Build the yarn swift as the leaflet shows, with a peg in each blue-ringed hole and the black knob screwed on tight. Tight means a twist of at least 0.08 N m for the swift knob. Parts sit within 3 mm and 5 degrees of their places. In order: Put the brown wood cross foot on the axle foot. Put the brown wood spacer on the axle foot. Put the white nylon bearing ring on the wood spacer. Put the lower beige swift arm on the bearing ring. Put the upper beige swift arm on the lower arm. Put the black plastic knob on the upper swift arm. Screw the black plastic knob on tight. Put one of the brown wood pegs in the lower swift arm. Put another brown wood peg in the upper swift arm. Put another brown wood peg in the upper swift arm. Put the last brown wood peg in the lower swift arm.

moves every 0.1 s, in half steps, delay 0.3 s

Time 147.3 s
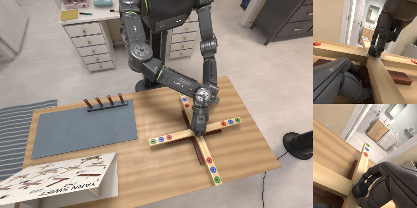C561 R553668309500600500502500400025t506519604i522558606m504555604r492533551l482533546e485607366 L553684325427557462454500589005t513473605i513448606m505463562r492466555l482467550e583652437

R498496499499360497500t503495500i499504500m501508500r500500502
R499496497498366495500t503497500m502508500l500500501
R499496496498388495500t503499500i498501500m501504501r500500502l500500501
R501498498498414495500m500499501l500500501 Li499499499
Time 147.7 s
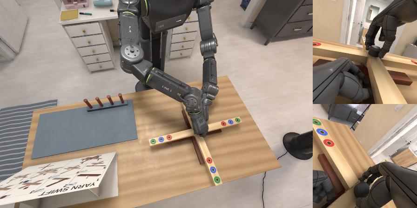C561 R553669310498600502562503422032t509516604i522562606m504560604r492533552l482533547e477607365 L553684325427557462454500589004t513473605i513449606m505463562r492466555l482467550e583652437

R502498501499434496500l500500501
R501500503499444497500t501500500r500500501l500500501
R501500503501448498500l500500502 Lt494501500
R501500503500450500500t500501500i500498500m500499500 Li499499500
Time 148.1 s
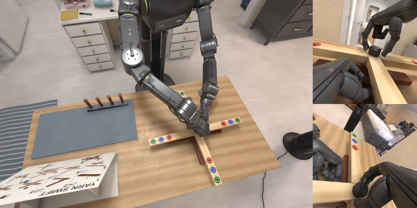C561 R553668309499600500595501470037t512514604i520564606m505565605r492533554l482533548e478612366 L553684325427557462454500589005t513473605i513449605m505463562r492466555l482467550e583651437

R501500504500462500500t500507500i500494500m500495500
R499498508500478500500t500510500m500495500
R500498506500508500500t500504500i500494500m500495500
R498498506500536500500t500498500i500498500m500495500
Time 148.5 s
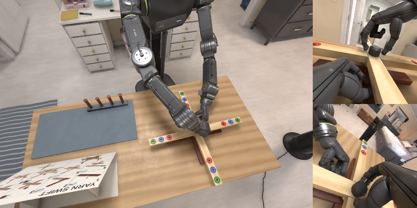C561 R553669308500600500600500497035t512515604i520563606m505563605r492533555l482533550e489613368 L553685325427557462454500589005t513473605i513448605m505463562r492466555l482467550e583651437

R496500505500556500500t501510498i500494499m500496499l501500499e390506475
R497498508498566499500t503525493i499488497m500491496r500501498l501500498 Li499499501
R497500508500580500500t504535485i498482493m499486493r500500497
R501500509501598498500t505534485i497481492l500500498
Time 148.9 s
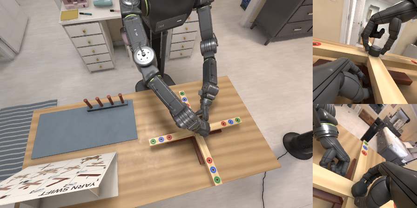C561 R553668309499600500600501492027t512517605i520558606m505556605r492533555l482533550e491613368 L553685325427557462454500589005t514473605i513448605m505463562r492466555l482467550e583652437

R502500507501616498500t507532486i496480493m500486494r500500498l500500498e470466493 Lt494502499
R502498507499632496500t509530487r500500498
R503498503497642497500t510529489i497482494m500487495r500500498l501500498
R506500502497650497500t509526490i498484495m500489496r500500498 Lt494501500
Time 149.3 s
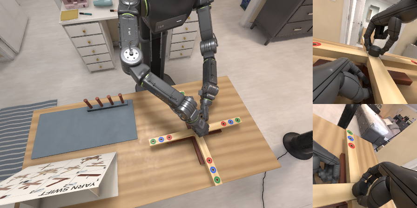C561 R553669309498600500586502449020t508523604i521557605m504554604r492533552l482533548e477611365 L553684325427557462454500589004t513473605i513449606m505463562r492466555l482467550e583652437

R506498502496638499500t508523492i498486496m500491497r499500498l500500498e589500513
R506498502496600499500t508519494i498487497m500493498r499501498l500500498
Rt508516495i498489497m500494498
R506498502497524501500t508514496i498490497m500495498r500501499l500501499
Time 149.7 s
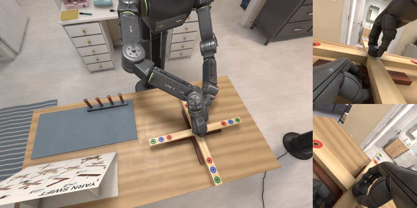C561 R552669309499600502538502407020t509522604i521557605m504554604r492533550l483533546e478607365 L553684325427557462454500589005t513473604i513449606m505463562r492466555l482467550e583652437

Rt508513497r500501499l500501499 Li499499499
Rt509515496i498489497
Rt509518496i498488497m500495498r500501499l500501499
Rt506512497i498492498m500496499 Li499500500
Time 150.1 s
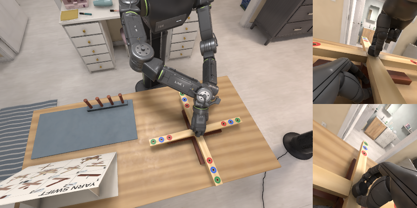C561 R553669309500600500495500400021t510521604i521557606m505554604r492534548l482534544e487607366 L553684325427557462454500589004t513473604i513448606m505463562r492466555l482467550e583652437

Rt501503500i500498500m500499500l500500501 Li500501500
R506500500t499499500i500501500m500501500r500499501l500499501
R506500500500498500500t500499500i500501500m500502500
R504500501500482500500t501498500i500502500m500502500
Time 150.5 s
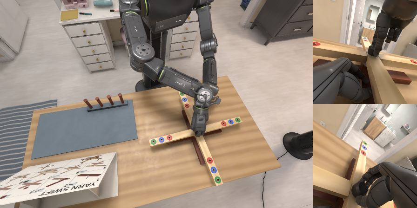C561 R553668309500600500495500400022t510521604i520557606m504554605r492535547l482535543e487607366 L553685325427557462454500589004t513472604i513448605m505463562r492466555l482467550e583652437

R501500503502442501500t501498500i500503500m500502500e456494492
R499500502502400501500t502495500i500506500m500506500r500500501l501500501 Li500500501
R499500502502370501500t503496500m501508500r500500503l500500502
R497498501501358498500t502498500i500502499r500499503l500499502 Lt494501501
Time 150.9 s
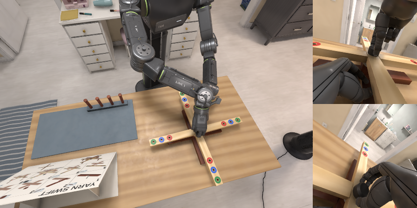C561 R553669309500600500500500400027t509518604i520559606m504557605r492534548l481534544e487607366 L553685325427557462454500589004t513473604i513449605m505463562r492466555l482467550e583652437

R498496499499360497500m501502500r500500505l500500502
R497496497498366495500t501501500 Li499499500
R499496496498390495500l501500501
R501498498498416493500r500500502l500500501 Li500499500
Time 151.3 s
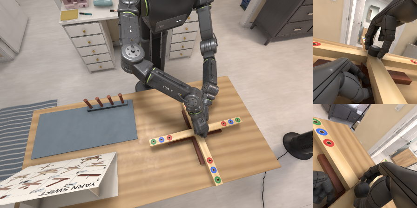C561 R553669310498600502562503422037t512514604i520564605m505564605r492533551l482533546e477607365 L553684325427557462454500589004t513473605i513449606m505463562r492466555l482467550e583652437

R502498501499438496500l500500501
R499500502499448496500l500500501 Lt494502499
R499500502501454498500l501499502
R500500500500454500500 Lt494503499i499498499
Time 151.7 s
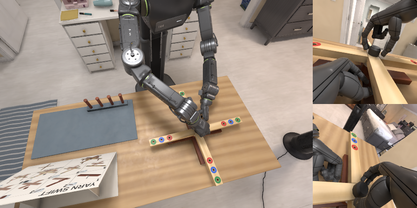C561 R553668309499600500595501469036t513515604i520563605m505564605r492534555l482533548e478612366 L553684325427557462454500589004t514472605i513449606m505463562r492466555l482467550e583652437

R501500504500458500500t500502500i500498500m500498500e623484530
R502498507500470500500t500505500i500496500m500493500l500500501 Li499498500
R500500511500486500500i500496500m500496500e543490511
R497500508499510502500t500504500i500496500m500496500e458508487
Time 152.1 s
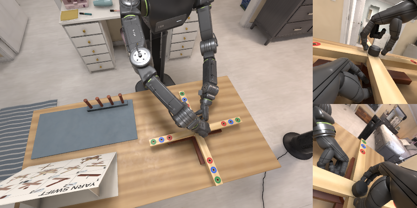C561 R553669308500600500600500494035t513515604i520563605m505564605r492534555l482532549e487614367 L553685325427557462454500589004t513473604i513448605m505463562r492466555l482467550e583652437

R496500505499532502500t500499500i500496500m500496500e409516475
R495500507500548500500i500496500m500496500
R497500508500560500500t501505499i499499500m500499500
R498498506501576498500t502520495i498492498m500494497r500500498l500501498
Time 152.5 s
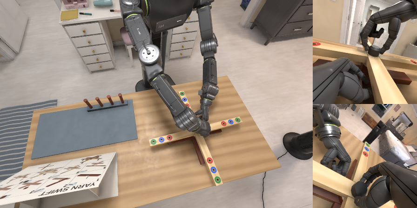C561 R554668308499600500600501500027t512519605i520559605m505558605r492534555l482533550e496612370 L553685325427557462454500589005t513473604i513448605m505463562r492466555l482467550e583652437

R498498506499574497500t504532488i498486495m499488494l500500498
R501498504499552496500t504534485i498482494m499485493r500500497l501500498 Lt493502501
R502498505t504534485i497481493m499484493l501500498 Li499499501
Rr500500498
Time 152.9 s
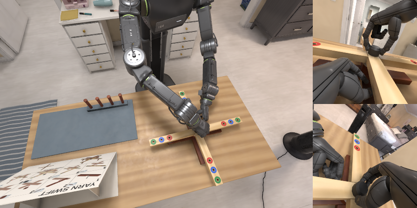C561 R553669309498600500594502466023t512521604i520558605m505555604r492534555l482533549e480613366 L553685325427557462454500589005t513473604i513448605m505463562r492466555l482467550e583652437

Rt506532486i497482494r500500498l500500498
R501498503500502500500t506530487i498483494m500486494r500500498l500500498 Lt494503500
Rt506528489i499484495m500488495r500500498
Rt506526491i499486496r500500498l500500498
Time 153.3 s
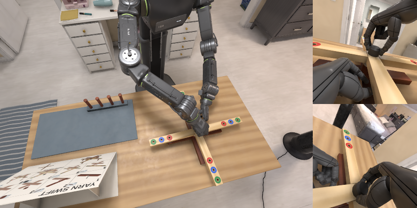C561 R553669309500600500587500451021t510522604i519557605m504555604r492534552l483533547e475612365 L553684325427557462454500589004t513472605i513448606m505463562r492466555l482467550e583652437

Rt505525491m500489496r500500498
Rt505523492i498487496m501490496l500501499
R501500503500514500500t504521493i498488497m501491497r500501499l500501499
R501500503500542500500m500492497e499478497 Lt494503500
R501500503500570500500t504520494i498489497l500501499
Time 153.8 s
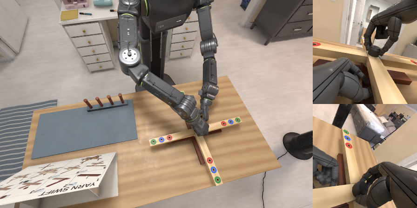C561 R553669309500600500587500450021t511522604i520557605m504554604r492533549l482533544e475611365 L553684325427557462454500589004t513473605i513448606m505463562r492466555l482467550e583652437

R503500503500588500500r499501499
R503498503498584499500
R504498501498558499500
Li499499500
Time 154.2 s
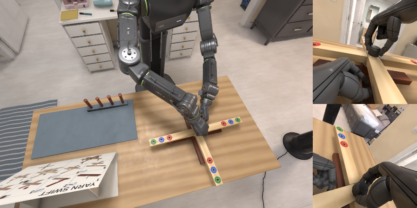C561 R553669309500600500577501436022t511521604i520557605m505555605r492534548l482534543e474609365 L553684325427557462454500589004t513473605i513448606m505463562r492466555l482467550e583652437

hold
hold
Rt505522493r500501499 Li499499500
Li500499499
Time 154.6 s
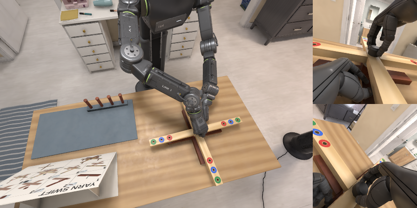C561 R553669309500600500550500413022t511521604i520557605m504555605r491535547l482535543e477607365 L553684325427557462454500589004t513473605i513448606m505463562r492466555l482467550e583651437

R503498503500514500500
R503500503500544500500 Lt495504500
R503500503500572500500 Lt494504500i500500501
R504498501500590500500e569500510
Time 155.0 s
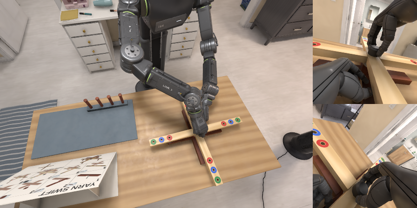C561 R553669309500600500548500412022t511521604i520557605m504555605r491536547l482535543e477607365 L553684325427557462454500589004t513473605i513448605m505463562r492466555l482467550e583651437

R504498501498584499500
R503498503497558501500
hold
hold
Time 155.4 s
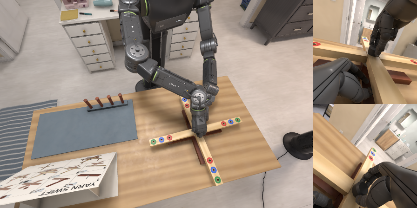C561 R553669309500600501514501401022t511521604i520557605m504555605r491536547l482535543e482607365 L553685325427557462454500589004t513473604i513448606m505463562r492466555l482467550e583651437

hold
hold
Li499500499
R501500503
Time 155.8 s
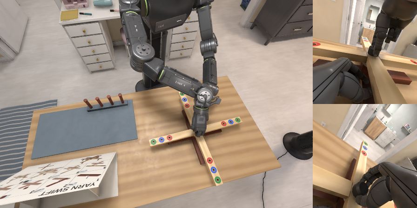C561 R553669309500600500495500400022t511521604i520557605m504555605r491536547l482535543e487607366 L553685325427557462454500589004t513473604i513448606m505463562r492466555l482467550e583651437

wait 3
R502500501t504515496i499492498m500494498
R504500499500502500500t501503500i500498500m500499500
R504500499500500500500t500499500i500501500m500501500
R504500501500488500500t500499500i500502500m500502500
R502502501502450501500t501499500i500502500m500502500
R501502503502406501500t501498500i500503500m500502500
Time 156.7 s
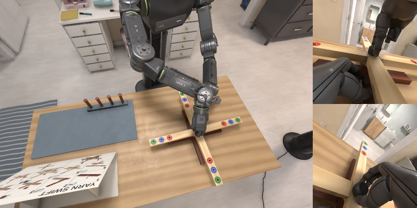C561 R553669309500600500495500400023t511520604i520557605m504555605r491536547l482535543e488607366 L553685325427557462454500589004t513473604i513449605m505463562r492466555l482467550e583651437

R499500502502372501500t502495500i500505500m500506500r500500501l500500501e425502490 Li500499501
R497498503501358498500t502496500i500504500m501507500r500498505l500499504
R497496501499358497500t502498500r500499504
R497494497498364495500t501500500m501502500r500498503l500499502
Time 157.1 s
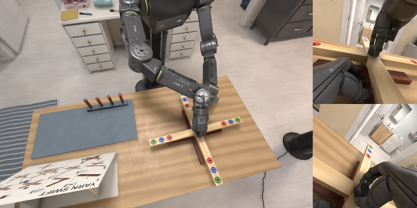C561 R554669309499600501515501401028t510518604i520560605m504558605r491536547l482535543e484607366 L553685325427557462454500589004t514473604i513449605m505463562r492466555l482467550e583651437

R499494496496384494500r500500504l501499503
R501496498498410493500m500499500
R502498501498434495500l501499502
R501500503499446496500r500500502l500500502 Lt493503500i499498500
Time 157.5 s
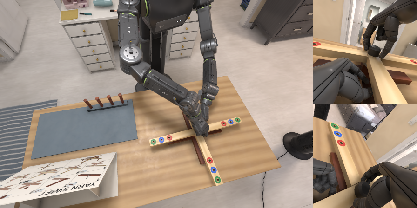C561 R553669310497600502579503439037t512514604i520564605m505564605r492534551l482534546e476609365 L553685325427557462454500589004t513473604i513449605m505463562r492466555l482467550e583652437

R499500502499452497500
R499500502500454500500
R499500504500456500500t500502500i500497500m500498500e626480533
R500500506500468500500t500505500i500495500m500495500
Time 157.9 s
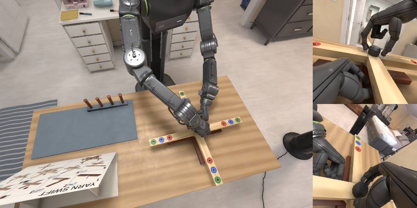C561 R553669309500600500598500478036t513515604i520564605m505564605r492534555l482533549e481614366 L553685325427557462454500589004t513473604i513449605m505463562r492466555l482467550e583652437

R501498509500486500500t500505500i500495500m500495500e558488515 Li499498501
R500498506499510502500t500505500i500494500m500495500e465502490
R499498504499530502500t500504500i500495500m500495500 Lt493503501
R496500505500542500500t501509498i500496499m500497499r500500499l500500499
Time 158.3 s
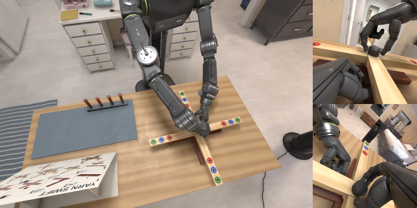C561 R553669308500600500600500501032t513516604i520561605m505561605r492534556l482533550e496612370 L553685325427557462454500589004t513473604i513449605m505463562r492466555l482467550e583652437

R497500508501550498500t502519495i499491497m500493497r500500497l500500498
R497500508501566498500t504529489i498485495m499489495l501500498
R500498506501576498500t505533486i497482494m499487494l501500498
R500498506499562497500r500500498l501501498
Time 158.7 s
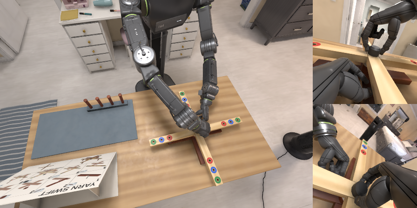C561 R554669308499600500600501494025t512519605i520558606m505556605r492534556l482533550e488613367 L553684325427557462454500589004t513473605i513449606m505463562r492466555l482467550e583651437

Rt506533486i497480493m500486494r500500498
R502498505t506531487i498481493m500487494r500500498l500500498 Lt494503500
Rt506528489i498483495m500489496r500500498l500500498 Li500499500
Rt506525491i497486496m500490497r500500498
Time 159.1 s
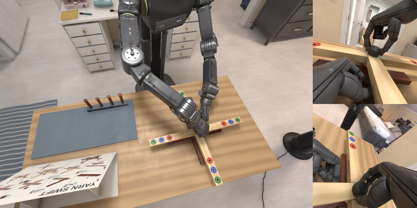C561 R553669309499600500590501457021t511522604i520557605m504554604r492534552l483533547e477610365 L553684325427557462454500589004t513473605i513448606m505463562r492466555l482467550e583651437

Rt506523492i497487496m501492497r500500498l500500498 Lt494503499
R503500503502506501500t505519495i498489497m501494498r500501498l500501498 Li499499499
R503500503502530501500t505517495i499490497m501495498e508480496
R503500503502560501500t504516495 Lt494503500
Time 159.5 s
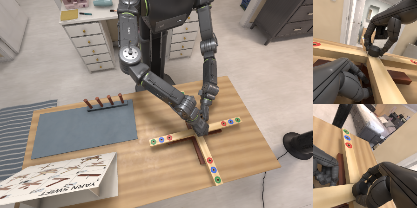C561 R553669309500600499587500451021t511522604i521556605m504554604r492534550l482533545e475609365 L553684325427557462454500589004t513473605i513448606m505463562r492466555l482467550e583651437

R502500505500584500500t505515496m500496498r500501499
R503498503500590500500t505517495l500501500
R503498503498570499500t505521494i498488497m500493498
Rt506524492i498487496m500492497r499501499
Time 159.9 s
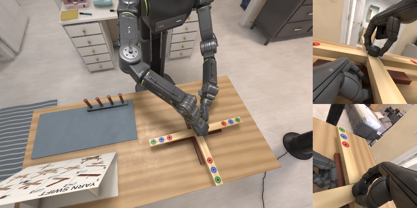C561 R553669309499600500580501440022t511521604i520557605m505554605r492535548l482534543e475607364 L553685325427557462454500589005t513473604i513448605m505463562r492466555l482467550e583652437

R503498503498518499500t506525492i498486496m500491497 Lt494503501i500500501
hold
Rt507524492m499492497 Li500501501
Rt507522493i498487496m499493497
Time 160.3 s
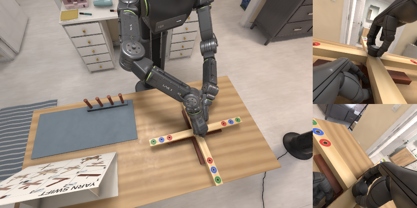C561 R553669309500600500550500414021t511521604i520556605m505554605r492536547l482535543e478603364 L553685325427557462454500589005t513473604i513447605m505463562r492466555l482467550e583652437

R506498502500506500500t507520494i498488496m500494497 Lt494503500
R506498502500530500500t506519495i498489497m500495498
R505498504500560500500t506518495
R505498504500584500500 Li499500499
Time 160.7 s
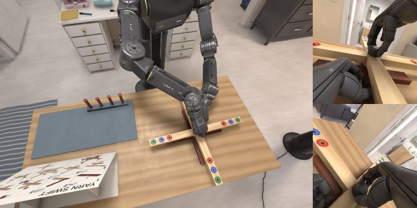C561 R553669309500600500548500412021t511521604i521556605m505554605r491536547l482535543e478603364 L553684325427557462454500589005t513473605i513448606m505463562r492466555l482467550e583652437

R505498504500590500500e574506512
R506498502500570500500t506519494
Rt506520494i498488496
Li500499500
